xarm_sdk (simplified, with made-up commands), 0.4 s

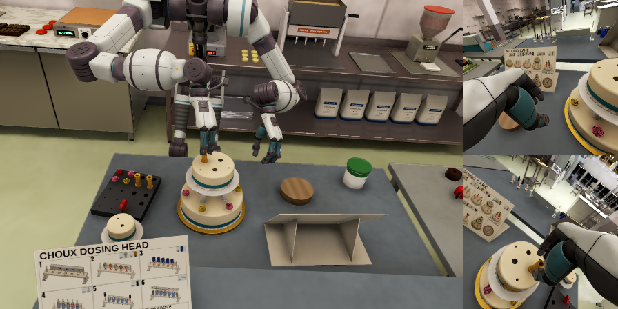R 710 119 306, 0 0 -100, 98 22 0, 35, tips 21 30 153, 30 85 155, 6 86 155. L 593 329 191, 24 -26 -94, -76 -65 -1, 37, tips 22 -29 154, 30 -87 155, 6 -87 154. Base. Camera 1684 205 1021, -79 1 -61, -5 100 8
right.set_servo_cartesian([709.5, 119.1, 306.1, 179.8, -0.2, 102.5])
right.set_gripper_position(249)
right.move_thumb(21.3, 30.0, 153.0)
right.move_index(29.5, 84.9, 154.6)
right.move_middle(5.6, 85.5, 154.7)
left.set_servo_cartesian([593.3, 329.1, 191.2, -179.1, -20.4, -49.8])
left.set_gripper_position(267)
left.move_thumb(21.6, -29.3, 153.6)
left.move_index(29.7, -87.1, 154.7)
left.move_middle(5.7, -86.9, 154.4)
base.move(0.0, 0.0, 0.0)

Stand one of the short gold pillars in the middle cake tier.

right.set_servo_cartesian([705.2, 121.8, 330.8, 179.8, -0.2, 102.6])
right.set_gripper_position(251)
right.move_thumb(21.1, 30.2, 153.0)
right.move_index(29.3, 85.3, 154.7)
right.move_middle(5.6, 85.4, 154.7)
left.set_servo_cartesian([593.3, 328.9, 191.3, -179.1, -20.4, -49.8])
left.set_gripper_position(266)
left.move_thumb(21.7, -29.0, 153.6)
left.move_index(29.7, -86.6, 154.7)
left.move_middle(5.7, -86.5, 154.3)
